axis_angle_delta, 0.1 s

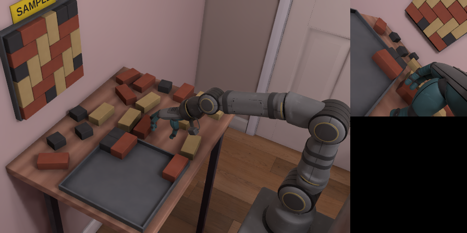R 497 37 80, 17 2 -99, 98 12 17, 49, tips 13 9 104, 18 70 106, 3 70 105. Base. Camera 56 836 940, 34 -67 -66, -86 -50 7

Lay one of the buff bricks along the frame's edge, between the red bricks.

position: -5.6 -3.7 -0.6; rotation: -0.10 0.91 0.41 7.4; thumb: 0.0 0.0 0.0; index: 0.0 0.0 0.0; middle: 0.0 -0.1 0.0
